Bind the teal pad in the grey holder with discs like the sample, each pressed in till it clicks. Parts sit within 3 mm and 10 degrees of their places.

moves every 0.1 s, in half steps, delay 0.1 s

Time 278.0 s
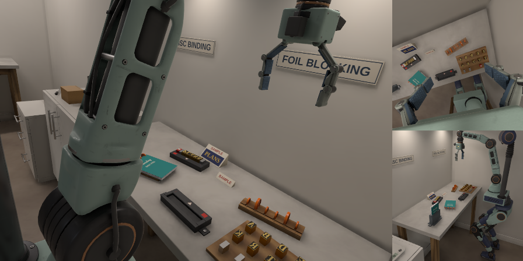C522 R557526387500600500560500420138e490476334

hold
B500501500
B499505500
B498510500
B497516500
B496520500
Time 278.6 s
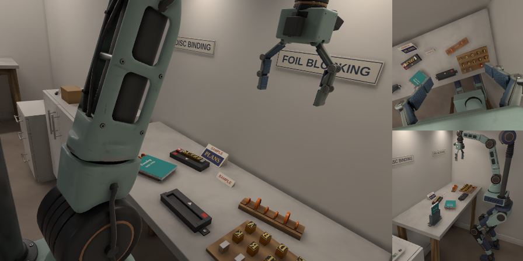C522 R554526390500600500560500420138e487476336

B495525500
B495528500
B494531500
B493533500
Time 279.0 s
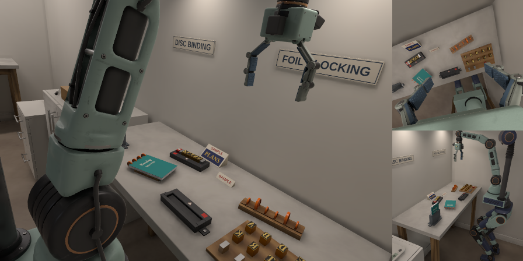C522 R545526398500600500560500420138e479476344

B493536500
B493537500
B493537500
B493536500
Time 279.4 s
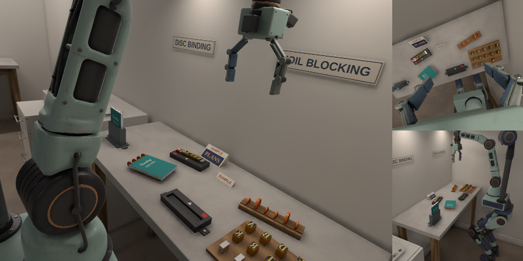C522 R533526409500600500560500420138e467476355

B493536500
B493534500
B494531500
B495528500
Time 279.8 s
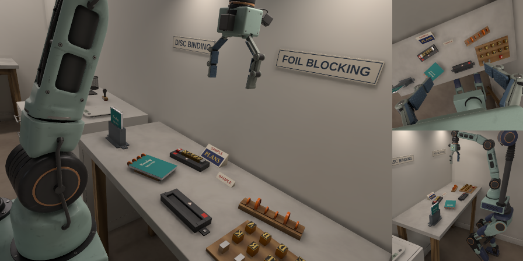C522 R523526418500600500560500420138e455476365

B496524500
B496520500
B497515501
B498511501
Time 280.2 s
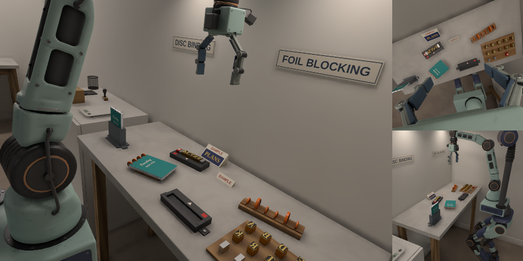C522 R515526425500600500560500420138e449476372

B499506500
hold
hold
hold
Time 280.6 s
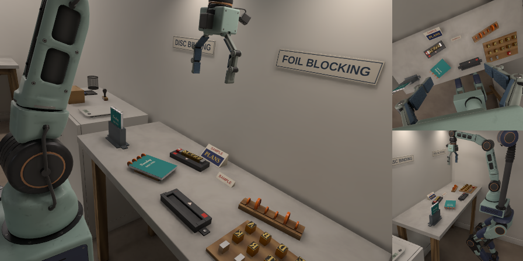C522 R514526426500600500560500420138e447476373

hold
R511518495500500500460
R523538488500498500460
R539562480500494500460
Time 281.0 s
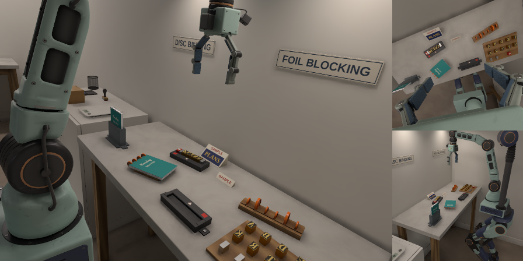C522 R517530425500600500561500421128e448476373

R551582472500490500460
R560596468500486500460
R566602467500486500460
R566604467500486500460
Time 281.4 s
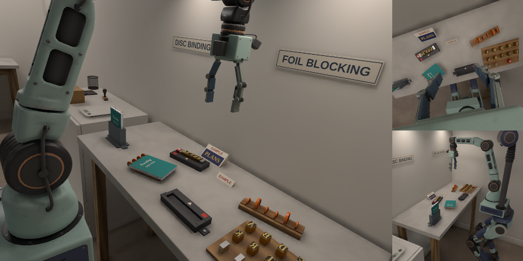C522 R529549419499600500568501426072e454478374

R566604467499486498460
R565604465501486497460
R564602468501486497470
R564606468499486498500
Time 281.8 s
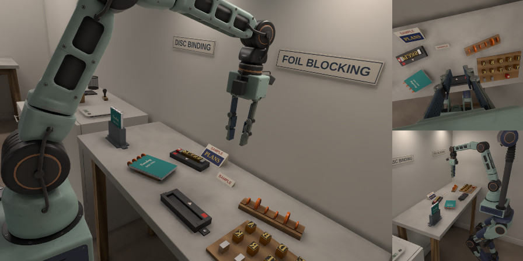C522 R541569413499600500574501433021e465483377

R557608472499486498500
R543602479501490497500
R527588487501492497500
R513564494
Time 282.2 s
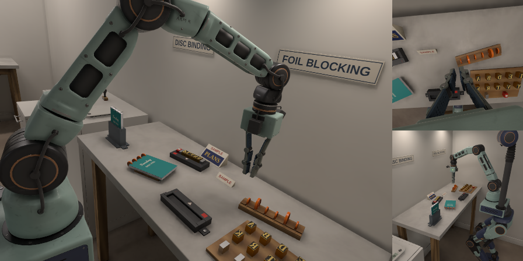C522 R553592407500600500580500440013e477491380

R504538498
R500518500
hold
hold
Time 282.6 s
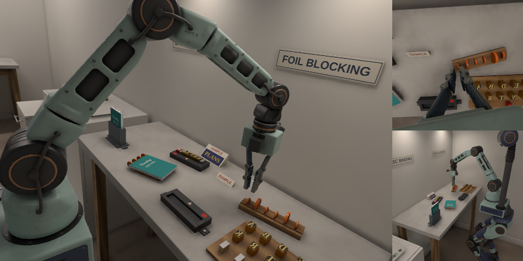C522 R554600407500600500581500441013e478492381

hold
R504518498
R504536496
R503548496
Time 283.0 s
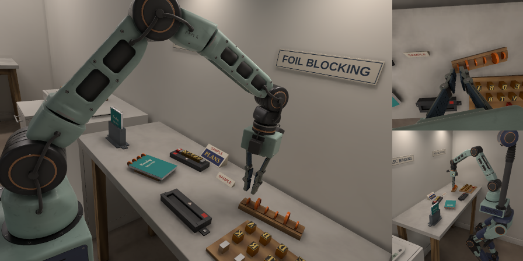C522 R554603407500600500581500441013e480494381

R500544500
R500532500
R500516500500500500487
R500506500
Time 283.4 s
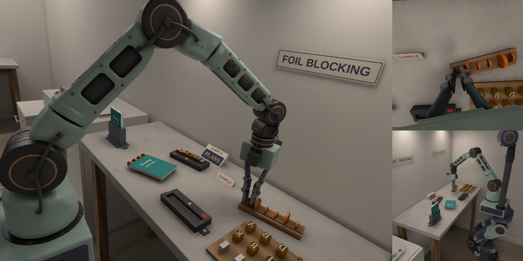C522 R554610407500600500581500441010e482496382

hold
hold
hold
hold
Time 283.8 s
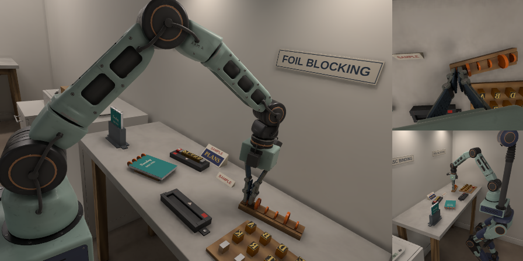C522 R554611407500600500581500441004e483496382

R500498500
R500492500
R500482500
R500468500
R498452501
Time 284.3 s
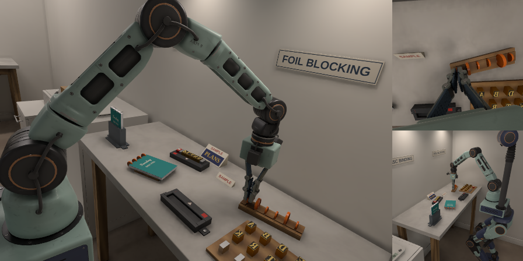C522 R554606407500600500581500441004e481495381

R488432508
R474420520
R444428544500502500500
R416448564500504500500
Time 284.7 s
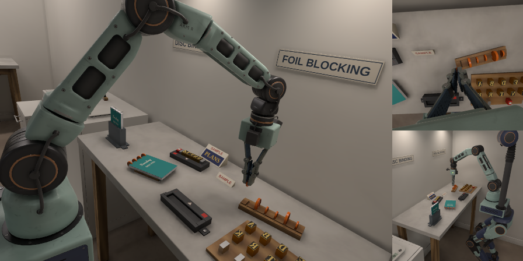C522 R545590413501600500580500440004e472488380

R399462575502506499500
R395470577
R397476576503504501500
R394478579502506499500
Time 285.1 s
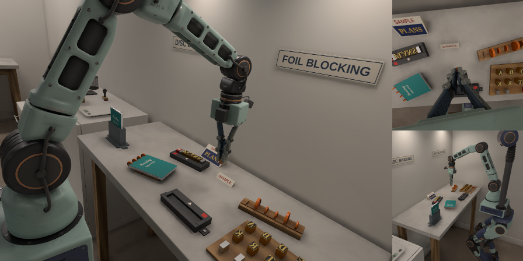C522 R522584430502600502578499437004e458481380

R394478579
R396478578503504501500
R396478578503504501500
R396476578502506499500
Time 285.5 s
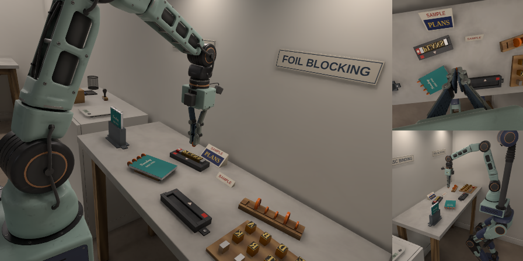C522 R499579447504600503575499434004e447478379

R395476577
R394476579503504501500
R396476578503506501500
R394478579502506499500
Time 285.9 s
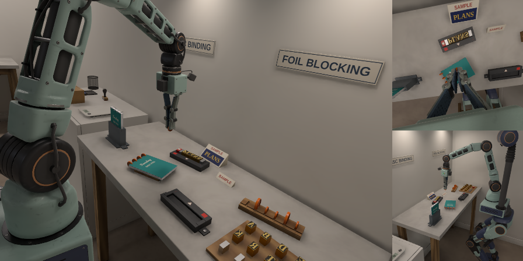C522 R476573464504600503572499431004e442478383

R394478579502504499500
R394478579504504498500
R394476579
R394478579502504499500
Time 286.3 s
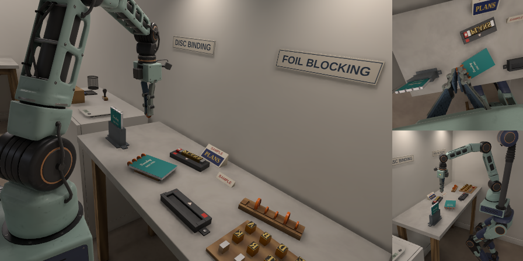C522 R456569478506600505571499429004e437480391

R392484580503506501500
R394490579504506498500
R394494579504504498500
R393500578
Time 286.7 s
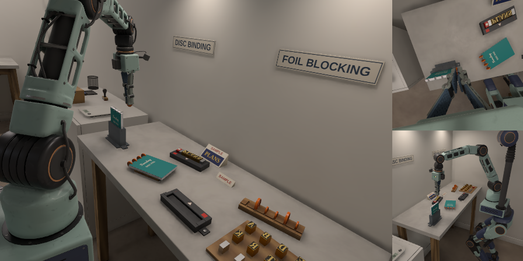C522 R429566497507600505568499426004e431487404

R405504570503502501500
R420508560
R448512539503502501500
R473516522
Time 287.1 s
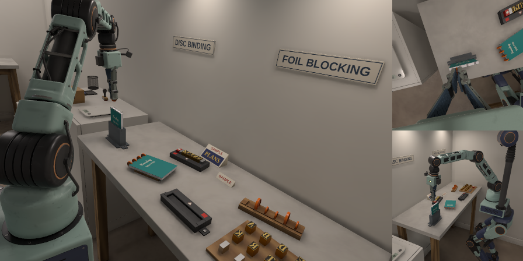C522 R415568508507600506567499425004e424497417

R491510509
hold
hold
hold
hold
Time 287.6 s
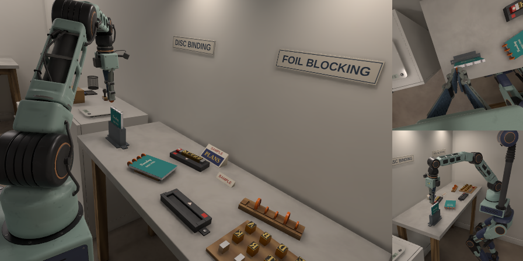C522 R414569509507600507567500425004e424498418

R503514501
R504528503
R504532504
R503524501
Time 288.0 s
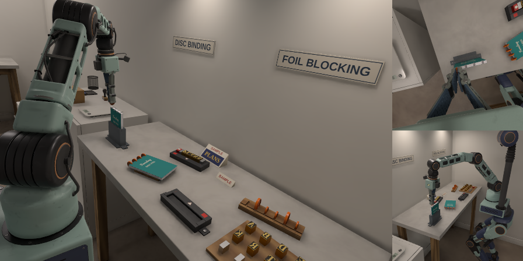C522 R414574509507600506566500425004e424499418

R500518500
R500514500
R500516500499500498500
R500514500
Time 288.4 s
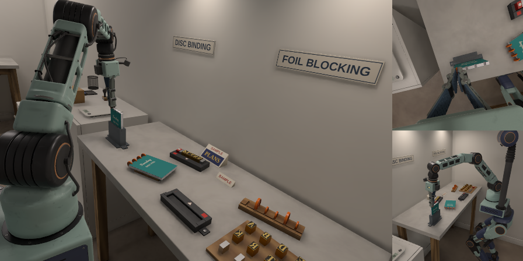C522 R414577509507600507566500425004e424499419

R500512500
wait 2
R500506500
R500502500500500500510
R500500500500500500507
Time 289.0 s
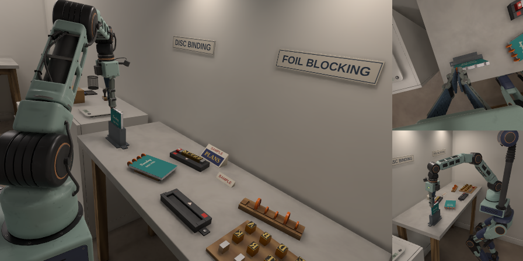C522 R414577509508599507566500425004e424499419

hold
hold
R500498500
R500492500
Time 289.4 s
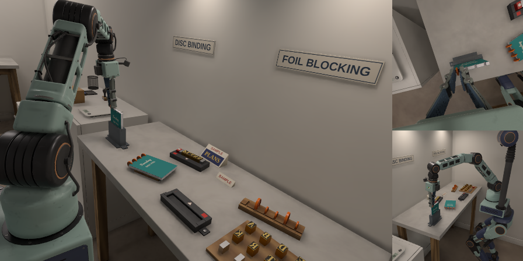C522 R414577509508599507566500425013e424499418

R500482500
R500470500
R503462496
R520458486
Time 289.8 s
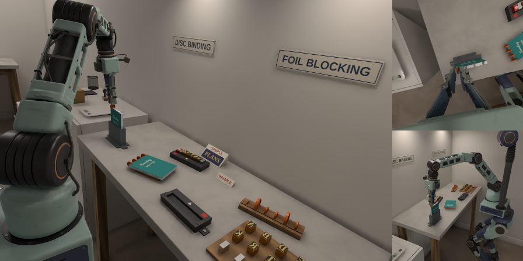C522 R415570509508599507567500425013e424498418

R544462467
R575482445498498501500
R596502428498496501500
R608514420498496501500
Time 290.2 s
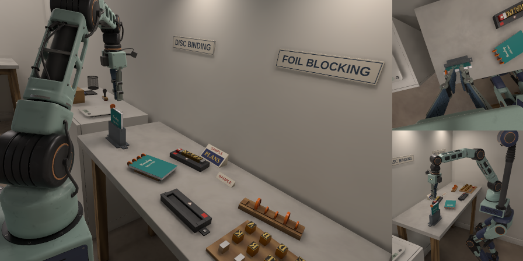C522 R429567498507600507568500426013e430489407

R608516420496496502500
R606518421496496502500
R604518422496496502500
R607518418498496501500
